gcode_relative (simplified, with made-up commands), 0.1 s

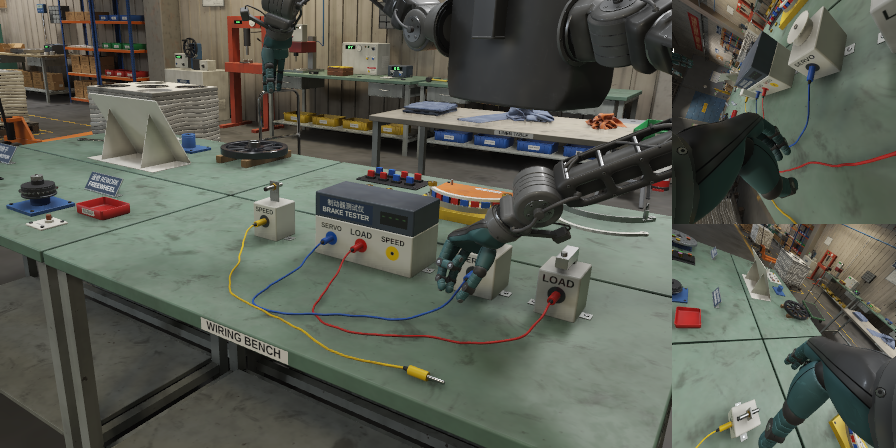R 364 -460 391, 9 3 -100, -42 -91 -6, 96, tips 15 -12 123, 21 106 124, 4 106 125, -13 107 122. L 359 207 106, 44 -6 -90, 24 97 5, 34, tips 15 -22 124, 24 -71 125, 7 -71 125, -10 -40 66. Base. Camera 1058 875 536, -53 -79 -32, -83 55 1

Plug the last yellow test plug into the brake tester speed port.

T2 G91 G1 X0.0 Y0.0 Z0.0 A0.0 B0.0 C0.0 S33.8
M100 (base) 10.7 5.4 -1.5
